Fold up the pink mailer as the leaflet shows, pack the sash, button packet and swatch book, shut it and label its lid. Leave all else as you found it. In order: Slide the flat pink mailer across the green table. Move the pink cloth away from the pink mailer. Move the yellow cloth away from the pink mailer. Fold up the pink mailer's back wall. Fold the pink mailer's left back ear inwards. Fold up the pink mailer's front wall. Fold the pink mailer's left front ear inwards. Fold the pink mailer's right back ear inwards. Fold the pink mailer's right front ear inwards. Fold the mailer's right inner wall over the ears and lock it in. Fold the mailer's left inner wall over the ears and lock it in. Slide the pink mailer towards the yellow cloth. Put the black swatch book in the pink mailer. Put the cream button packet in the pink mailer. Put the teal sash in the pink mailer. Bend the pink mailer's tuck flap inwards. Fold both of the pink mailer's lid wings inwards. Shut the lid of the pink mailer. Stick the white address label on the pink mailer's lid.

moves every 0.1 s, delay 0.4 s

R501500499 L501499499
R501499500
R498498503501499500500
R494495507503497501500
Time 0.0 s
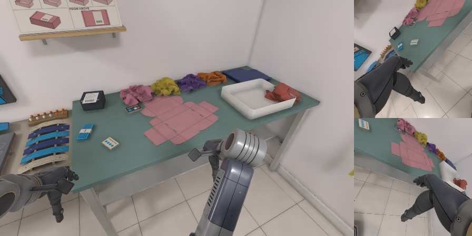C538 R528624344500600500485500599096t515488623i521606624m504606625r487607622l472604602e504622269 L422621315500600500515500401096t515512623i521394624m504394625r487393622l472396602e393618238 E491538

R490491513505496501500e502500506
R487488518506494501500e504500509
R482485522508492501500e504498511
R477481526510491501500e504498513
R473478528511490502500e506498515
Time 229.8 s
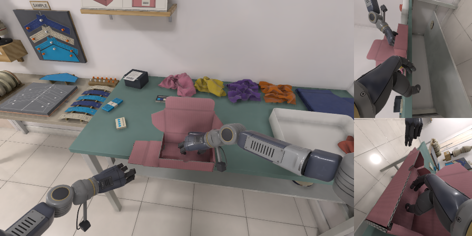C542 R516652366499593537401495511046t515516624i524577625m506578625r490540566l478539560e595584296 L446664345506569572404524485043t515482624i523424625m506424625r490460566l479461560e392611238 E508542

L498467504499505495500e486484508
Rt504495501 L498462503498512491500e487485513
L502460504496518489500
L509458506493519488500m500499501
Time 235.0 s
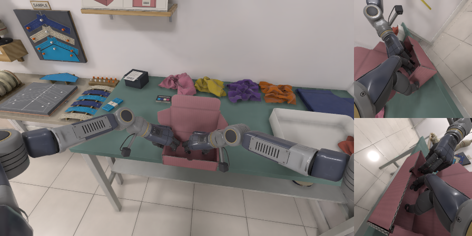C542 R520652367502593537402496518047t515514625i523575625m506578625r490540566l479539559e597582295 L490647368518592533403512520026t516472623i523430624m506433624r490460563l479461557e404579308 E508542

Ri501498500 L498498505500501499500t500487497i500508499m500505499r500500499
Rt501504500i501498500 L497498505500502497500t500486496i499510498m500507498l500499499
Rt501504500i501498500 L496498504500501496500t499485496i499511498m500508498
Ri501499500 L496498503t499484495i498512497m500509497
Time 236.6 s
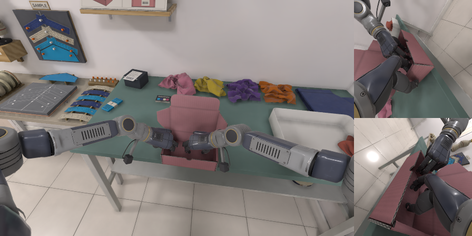C542 R520652367501593537402494518044t514518624i523576625m506578625r490540566l479539559e597582294 L488649369511588545402503517017t516466623i524433626m506436625r490458559l478460554e402577307 E508542

Rt504498501 L499497502t501475488m499515493l500499499
Rt504498501 Lt501475488m499515493r500499499
Ri502503501 Lt501472486i498515494m499516492
Rt504497501i502504501 L499497502500500496500t501471486m499517492r500499499
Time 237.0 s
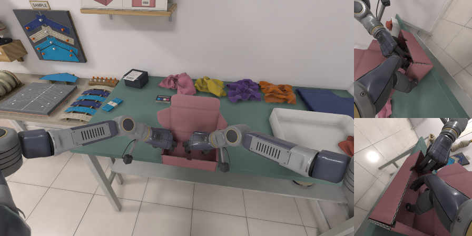C542 R520652367501593537402494517044t513518624i523576625m506578625r490540566l479539559e597582294 L487650369510588545402503517007t516462622i523440624m506441623r490458558l479460553e402577307 E508542

Rt505497501 L498496502499500491500t501469484i497516494m498518491
Rt505496501i502504501 L498496501499500489500t502468483m498519490r500500499e493523486
L498496501499500489500i496517493m498520489l500500499
Rt505495500i502505501 L499496501499500492500t502467481i496518492m496520488
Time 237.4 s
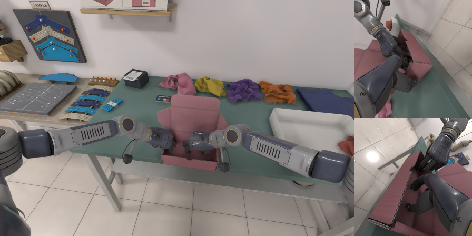C542 R520652367501593537402494518044t514518624i524576625m506578625r490540566l479539559e597582294 L487649370511588545402503517003t516461622i524443624m507443623r490457557l478459552e402577307 E508542

Lt502466481m497522487
Rt505494500 L500495500
Ri502506501
Rt505494501
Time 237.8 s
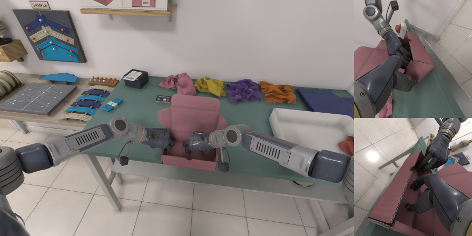C542 R520652367502593537402495518044t514518625i524576625m506578625r490540566l479539559e597582294 L487649370524587544403519517003t516461622i525443625m506442625r490457557l478459551e400587301 E508542

Rt505493501
R502513497t506493501i502507501
R502500497 L501499499501501506500
R502483497t504497501i501502501m500498500 L502502500502503513500
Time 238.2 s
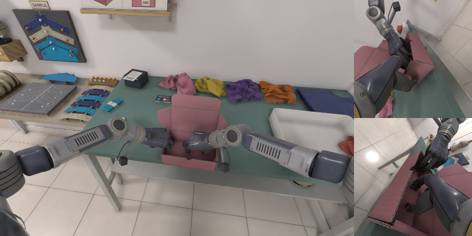C542 R520652367501593537402494517044t514518624i524576625m506578625r490540566l479539559e597583293 L487649370525586544403520517003t516461623i525444625m507442625r490457556l478459551e399589300 E508542

R500466498501500499500t499504500i500495500m500495500 L503506499502501514500t503467482i495516493r500499499
R501457497503500500500t496511499i499489499e509472499 L503510497501497511500t501474488i496512495m498517490l500499499
R506459495504500500500t496506499i499493499m500495500e511472495 L501514496501497507500t502471485i497513494m498518489e510486512
R513465494504500499500t498505500i499495500m500496500 L500517497t504466482i498516493m499519489
R524479491504500497500t499503500 L500519499t508463478i497518491m502516491l501500500
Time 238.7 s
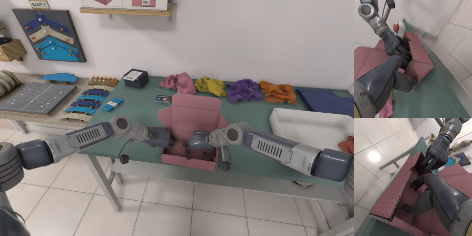C542 R521650366502593536402496517052t519512625i525581626m506578625r490540566l479539559e598580293 L487649370518588545402510519003t516461623i525444625m507443624r490457556l478459551e401583303 E508542

R534495488504499496500t501512498i499493499m500494498r500500499l500500499 L499520499t507467483i497515493m501514493
R535509489503499497500t500501500i500499500m500499500r500500501l501500500e521502477 L499519498t503485495i499506498m499506498l500500501
R530518492502500498500t500499500 L499520498t500501500i501499500m496500500l499500500
R518529498501500498500t499496501r500500501l500500501 Lt501501500i501497500m499498500
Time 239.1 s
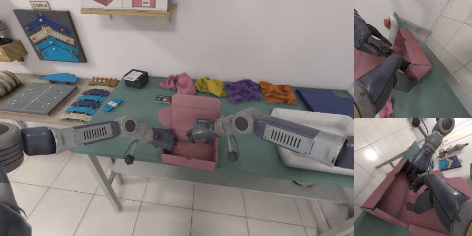C542 R524632365503591541402496517036t515521624i524572625m506572625r490540566l479539559e603568292 L487651371508587548401500516003t513462623i523445624m504444623r490457556l478458550e403575309 E508542

R506538504 L498519499t501501499i501496500m499496500
R500528505 L497519498r500500502l501500500
R499511502 Lm500500501r500500502l501500500
L496519498m500501500
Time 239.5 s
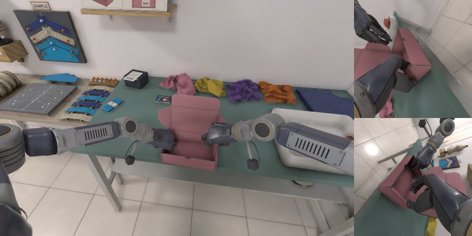C542 R538634361507589546401499516028t515525624i523569626m506569625r490540566l479539559e612569283 L487651371508587548401500516005t512465623i522445624m504444623r490456554l477458551e403576309 E508542

Lm500502500
Lt500497499r501500504
Lt500496500
Lr501499505
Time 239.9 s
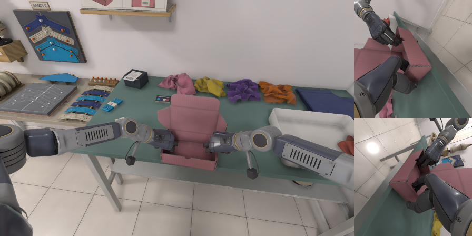C542 R539645361508588546401500516031t515524624i523570626m506570625r490540566l478539560e611576282 L488652371508587549401500516012t512468623i523441624m503441623r490457552l477458550e403576309 E508542

Lt501496499
Lt501495499r500499506
R498500503 Lr500499506
Lr500499506
Lt501495498r500499506
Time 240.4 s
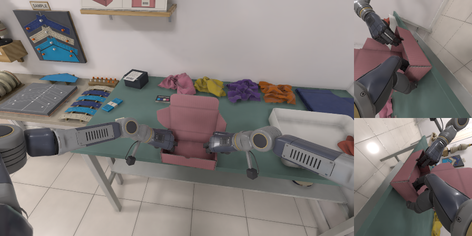C542 R539645361508588546401500516031t515524624i523570626m506570625r490540566l478539560e611576282 L488652372508587549401500516011t512468623i523441624m503443623r490458552l477458550e404576309 E508542

Lt501494498r500499507
hold
Lt501501499i500494501m500493501r500499508l500500501
L497520498t502505500i500491501m501489501r499499513l501502505
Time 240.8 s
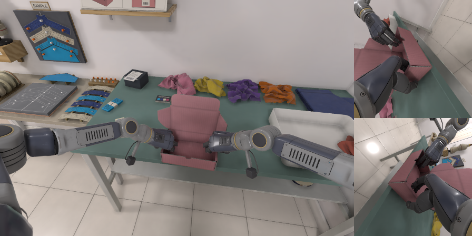C542 R539644362508588546401500516031t515524624i523570626m506570625r490540566l478539560e611576283 L488652372508587549401500516010t512467623i523441624m503443623r490457553l477458550e404576309 E508542

Lt503508500i500491501m502489501r499501515l501503506
Lt502508501m502493501r499499518l502503505
Lt501506501i501497500m502497501r500498516l501501504
Lt500503501r500499519l501500504
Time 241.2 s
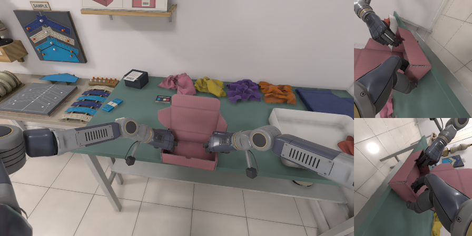C542 R539644362508588546401500516031t515524624i523570626m506570625r490540566l478539560e611576283 L488652372508587549401500516010t513467623i523440624m503442623r490457554l477458550e403576309 E508542

Lt500501501r500497519l500500502
Lr499496520l500500502
L500521500r499495519
L502515501
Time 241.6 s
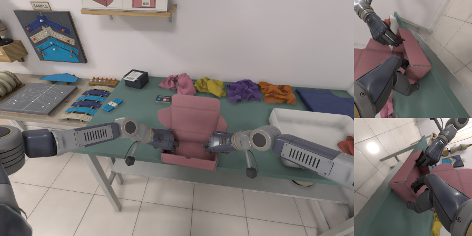C542 R539644362508588546401500516031t515524624i523570626m506570625r490540566l478539560e611576283 L488651372509587549401501516029t515475623i523431625m505431625r490458559l478461557e403577309 E508542

L503508502r499495517l501500500
L502502503496502503500r499495516
L500498503497503503500
L499499501498502502500e504496504
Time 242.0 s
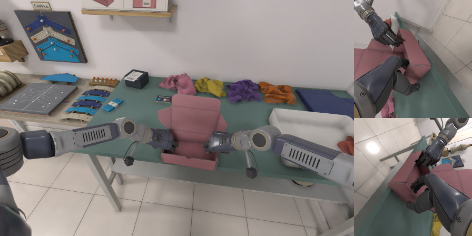C542 R539644362508588546401500516031t515524624i523570626m506570625r490540566l478539560e611577283 L487651372509586550401502516030t515476624i524430625m506430625r490459565l478461559e403577309 E508542

R500498498501500500500e500496501 Lr501502497
Lr501504489
Lr501504488
R499501498 Lr500503491
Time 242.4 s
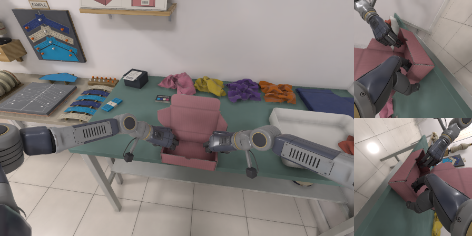C542 R539645361508589546401500516031t515524624i523570626m506570625r490540566l478539560e611576281 L487649371508588547402500518030t515476624i524430625m506430625r489455581l479461559e403575307 E508542

hold
L499501498r500500498
R500500499 L498500496r500500498
Lr500500498
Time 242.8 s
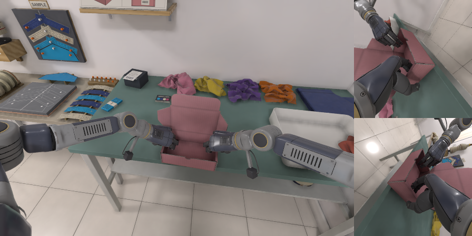C542 R539644361508588547401500516031t515524624i523570626m506570625r490540566l478539560e611575281 L487648371508588546402499519030t515476624i524430625m506430625r490458573l479461559e403574308 E508542

Lr500500498
Lr500500498
hold
Lr500501499
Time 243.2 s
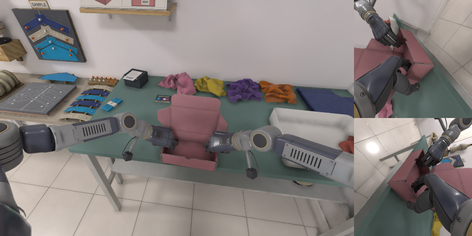C542 R539644361508588546401500516031t515524624i523570626m506570625r490540566l478539560e611575281 L487649370508588546402499519030t515476624i524430625m506430625r490459569l479461559e403574307 E508542

Le499516496
Le498531491
L500500499e500534490
Le503535489
Le506537488
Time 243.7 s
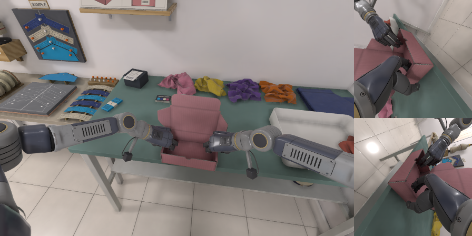C542 R539644361508588546401500516031t515524624i523570626m506570625r490540566l478539560e611575281 L487649370508588546402499519030t515476624i524430625m506430625r490459567l479461559e403574307 E508542

Le509537488
Le512536488
Le515534488
Le518532489
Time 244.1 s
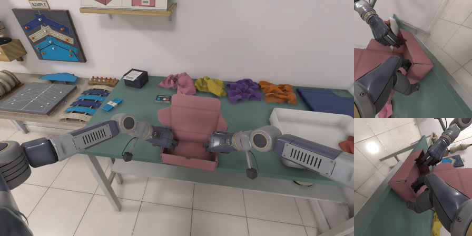C542 R539644361508588546401500516031t515524624i523570626m506570625r490540566l478539560e611575281 L487649370508588546402499519030t515476624i524430625m506430625r490460566l479461559e402588303 E508542

Le521531490
Le523529490
Le519520493
hold
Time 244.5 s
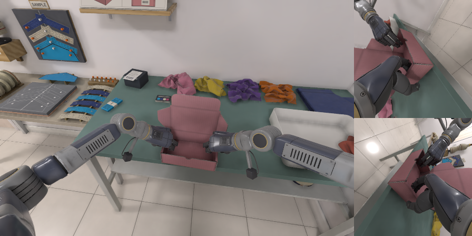C542 R539644361508588546401500516031t515524624i523570626m506570625r490540566l478539560e611575281 L487649370508588546402500519030t515476624i524430625m506430625r490460566l479461559e407604297 E508542

hold
hold
Re499508499
Re499523494
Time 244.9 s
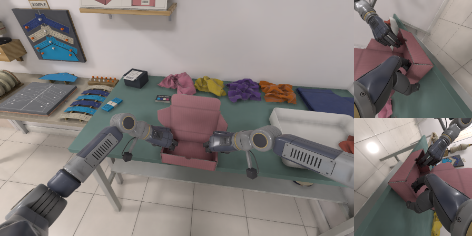C542 R539644361508588546401500516031t515524624i523570626m506570625r490540566l478539560e611575281 L487649370508588546402500519030t515476624i524430625m506430625r490460566l479461559e415615292 E508542

Re498535490
Re495540488
Re491540489
R499499499e487539490
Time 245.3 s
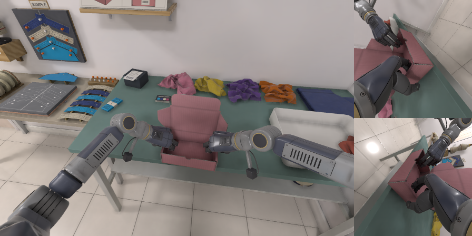C542 R539644361508588546401500516031t515524624i523570626m506570625r490540566l478539560e611576281 L487649370508588546402499519030t515476624i524430625m506430625r490460566l479461559e416616292 E508542

Re484538491
Re481536491
Re478534492
Re475531494
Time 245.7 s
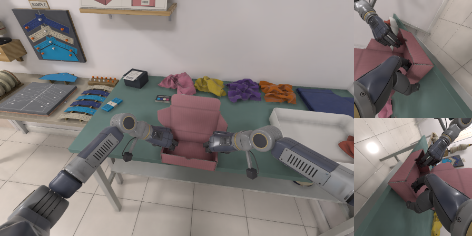C542 R539644361507588546401500516031t515524624i523570626m506570625r490540566l478539560e609592276 L487649370508588546402499519030t515476624i524430625m506430625r490460566l479461559e415616292 E508542

Re474528495
Re473525496
R500499500e472523497
Re478516498
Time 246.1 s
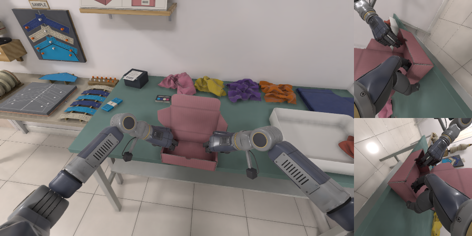C542 R539644361507588546401500516031t515524624i523570626m506570625r490540566l478539560e601608271 L487649370508588546402499519030t515476624i524430625m506430625r490460566l479461559e416616292 E508542

R500500499
hold
hold
hold
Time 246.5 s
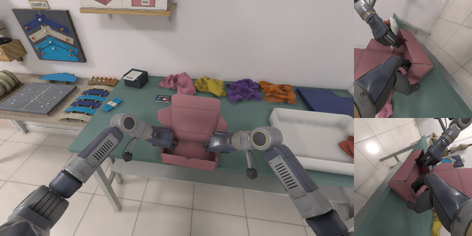C542 R539644361507588546401500516031t515524624i523570626m506570625r490540566l478539560e590620269 L487649370508588546402499519030t515476624i524430625m506430625r490460566l479461559e416616292 E508542

R500507498500501500500t500503500i500497500m500498500 Lt500495500i500504500m500504500
R500513497500502500500t501506499i500497499r500500499l501500499 L500500498500499499500t500491500i500508500m500509500
R500510498t500504500i500496500m500497500l501500500 Lt500498500i499500500m500501500
R500504499t500505500i500494500m500495500 Lt500493499i499502500m500503499r500500498l500500499
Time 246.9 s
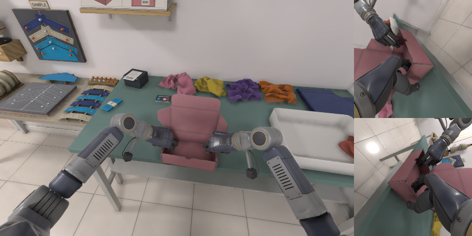C542 R539645361508588546401500516031t515524624i523570626m506570625r490540566l478539560e587622268 L487649370508588546402499519030t515476624i524430625m506430625r490460566l479461559e416616292 E508542

R500501499i500496500m500495500 L500499499t500497500i500504500m500504500r500500499l500500501
Rt500504500i500494500m500495500 Li500503500m500504500l500500501
Rt500504500m500495500 Lt500498500i500504500m500504500r500500501l500500501
Rt500503499i500498499m500498499 Li500501500m500501500
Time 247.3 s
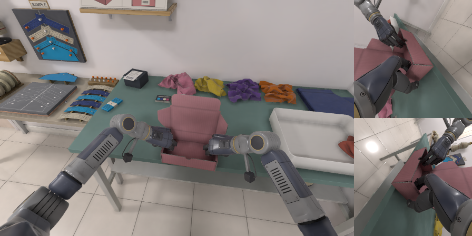C542 R539648360508588546402500518023t515528624i523566625m506567625r490540566l479539559e586624266 L487649370509588546402500518020t515471624i524434625m506435625r490460566l479461559e416616292 E508542

Rt501510497i499495498m500495498r500501498l500500498 Lt501492498i499504499m500504499r500499498l500500498
Rt500501500i500498500m500499500r500501500l500500499 Lt500499500i500499500m501500500r500499500l501500500
Rt500506498i500496499m500497499r500500499l500500499 Lt500494498i500503499m500503499r500500499l501500499
Rt501511496i499493498m499495498r500500497l500500498 Lt501490497i500505499m500505498r500500497l501500497
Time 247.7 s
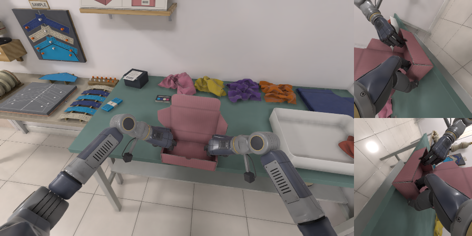C542 R539649360508588546402500518013t515533624i524560626m506561625r490540566l479539560e586624266 L487649370509588546402500518013t515467624i523438625m506439625r490460566l479461560e416616292 E508542

Rt501514495i499493497m499494497l501500497 Lt501487495i499507498m499507497r500500497l501500497
Rt501512496i499494498 Lr500500497
Rm500495498r500500497l501501498 Lt501488496m499507497r500500497l500500498
Ri499494498l500501498 Ll500500498
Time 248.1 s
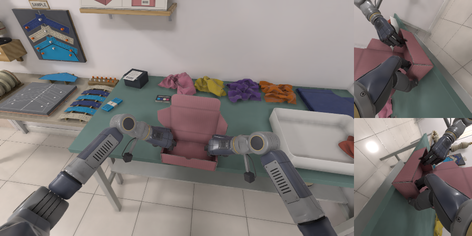C542 R539649360508588546402500518007t515536623i524558625m506558624r490540565l479539559e586624266 L487649370509588546402500518008t516463623i523440625m507440625r490460565l479461559e416616292 E508542

Rt501512496i499493498r500500497l500500498 Lr500500497l500500498
Rt501513496r500501497l500500498 Li499505498r500499497l500499498
hold
R500499499 L500498499t501487495m500507497r500499498l500499498
R500495499i498492497m500495498r499501498l500501498 L500495499
R502491498 L502492498i500505499r500499498l500499498
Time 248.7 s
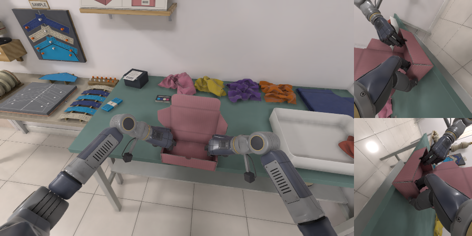C542 R539649360508588546402500518005t515537623i524557625m506557624r490540559l479540554e586624266 L487649370509588546402500518005t515462623i523442624m506442624r490460560l479461554e416616292 E508542

R512493492 L512493492
R523497487500499500500 L523496485
R528500485r500501499l500501500 L528499482501499500500t501488496r499498499
R529499484500499500500 L529500482
R529500484500499500500 L529499482500499500500
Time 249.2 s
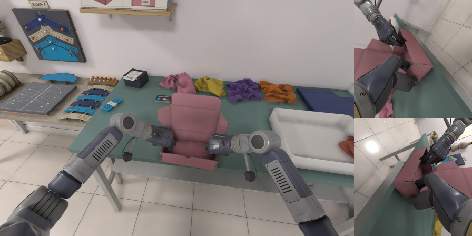C542 R540647360508588546402500518005t515537623i523557625m506557624r490542557l478541552e587623267 L487647370509588546402500518005t515462623i523442624m506442624r490459557l478459552e415616292 E508542

R528500485500499500500 L528499482500499500500
R528500485500499500500 L528500482500499500500
R528499485500499500500 L528499483500499500500
R528499485 L528499483500499500500
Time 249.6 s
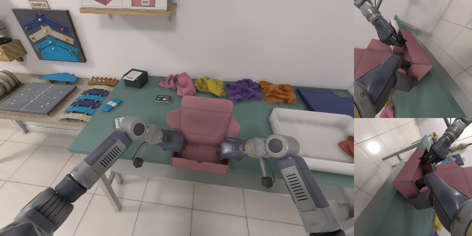C542 R551646354508588546401500517005t515537623i523557625m507557624r490542556l478542551e588625259 L498647363508588547401500517005t515462623i524442625m506442624r490457556l478459551e419618292 E508542

R526499486499499500500 L525500483500499500500
R516499491e507497495 L515499489t501487495i499506498m500508497e506500503
Le501498502
R499500499500500499500 L499499500
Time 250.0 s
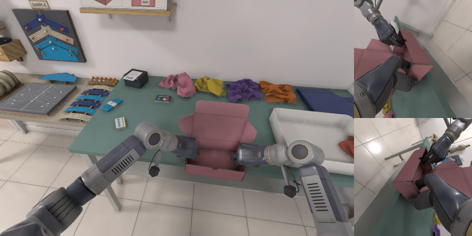C542 R563647348507588547401500515005t515537623i523557625m507557624r490543556l478542551e590627252 L511646356507588546401500515005t515462623i524442625m506442624r490457556l478459551e424620293 E508542

hold
hold
hold
R500498499
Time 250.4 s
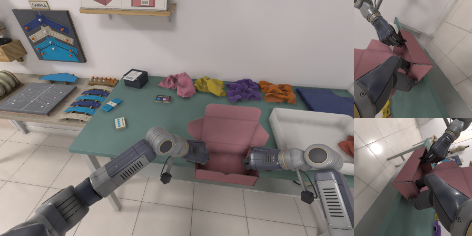C542 R571647344506588546401499514005t515537623i523557625m507557624r490543556l478542551e591627249 L518647351507588546401500515005t516462623i524442625m507442625r490457556l478459551e426620294 E508542

R500498498 L499498500
hold
hold
L499499499
hold
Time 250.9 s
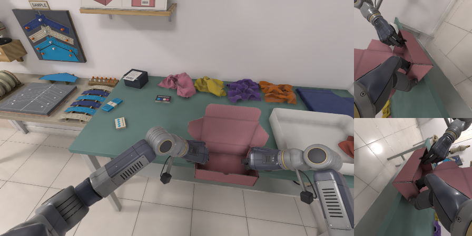C542 R571647344506588546401500514005t515537623i523557625m507557624r490543556l478542551e591627249 L518647351507588546401500515005t516462623i524442625m507442625r490457556l478459551e427620294 E508542

B502500500
B508502500
B517504500
R500500501 B526506500
B535507500
B542509500
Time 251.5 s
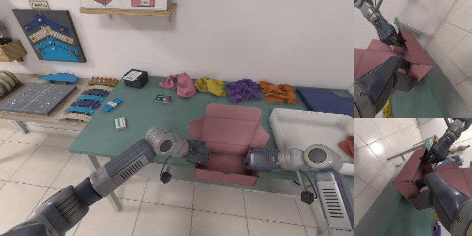C542 R571646344506588546401500514005t515538623i523557625m507558624r490543556l478542551e591627249 L518646352507588546401500515005t516462623i524442625m507442625r490457556l478459551e427620295 E508542

B548510500
B551511500
B553512500
Lt502487496 B554512500
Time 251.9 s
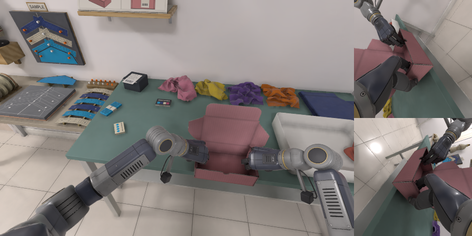C542 R571646344506588547401500514005t515538623i523557625m507558624r490543556l478542551e591627250 L518646352507588546401500515004t516462623i524442625m507442625r490457556l478459551e427620295 E508542

B553511500
B551511500
B546510499
B540509499
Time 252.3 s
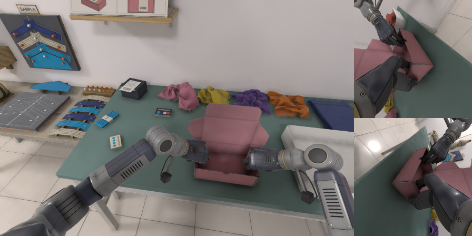C542 R571647344506588546401500514005t515538623i523557625m507558624r490543556l478542551e591627249 L518646352507588546401500515004t516462623i524442625m507442625r490457556l478459551e427620294 E508542

B533507500
B525505500
B516503500
hold
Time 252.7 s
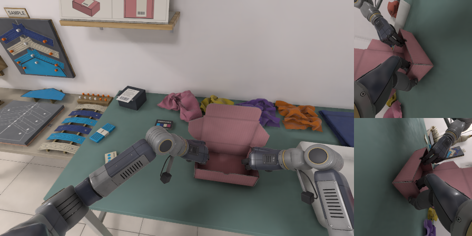C542 R571647343506588546401500514005t515538623i523557625m507558624r490543556l478542551e591627248 L518646351507588546401500515004t516461624i524442625m507442625r490457556l478459551e427620293 E508542

hold
hold
hold
hold
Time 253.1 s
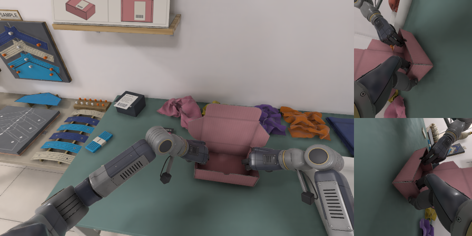C542 R571647343506588546401500514005t515538623i523557625m507558624r490543556l478542551e591627248 L518646351507589546401500515004t516461624i524442625m507442625r490457556l478459551e427620293 E508542

hold
hold
hold
Rt502513496i499491497m499495499
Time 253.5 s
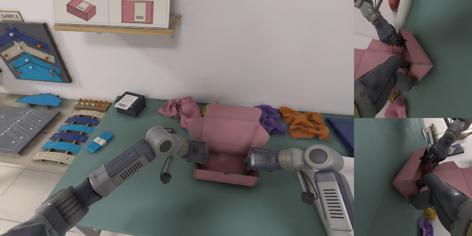C542 R571646344506588547401500514005t515538623i523557625m507558624r490543556l478542551e591627250 L518646352507588546401500515004t516461624i524442625m507442625r490457556l478459551e427620295 E508542

hold
L500500499
R503502499 L503502499
R506504498 L506504498
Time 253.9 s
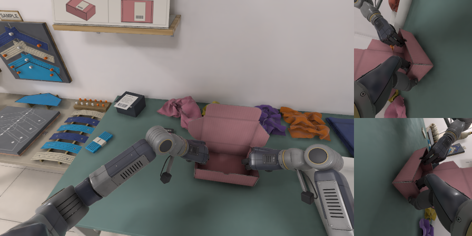C542 R571646344506588546401500514005t515538623i523557625m507558624r490543556l478542551e591627249 L518646352507588546401500515004t516461624i524442625m507442625r490457556l478459551e427620294 E508542

R505505498 L505504498
R502505498t501510496i498492497m500496498 L502504498t501490496i499505498m499507496
Rt501504499i499497499m500498499 L500503499t500496499i500502500m500503499
Rt500499500i500501500m500501500 Lt500501500i500499500m500499500
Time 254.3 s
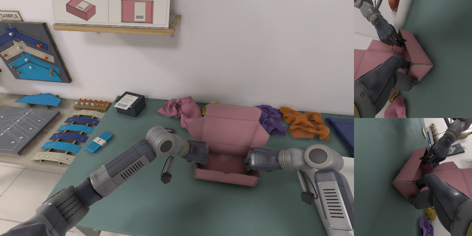C542 R571647344507588546401500514005t516538624i524558625m506558625r490543556l478542551e591627249 L518647351507588546401500515005t516462624i524442625m507442625r490457556l478459551e427620294 E508542

Rt500498500i500502500m500502500 Lt500502500i500498500m500498500
Rt500497500i500503500m500504500 Lt500503500i500497500m500497500
Rt500496500i500504500m500504500 Lt500504500i500496500m500496500
Rt500489500i500511500m500510500r500498503l500500502 Lt500511500i500490500m500490500r500501502l501502502
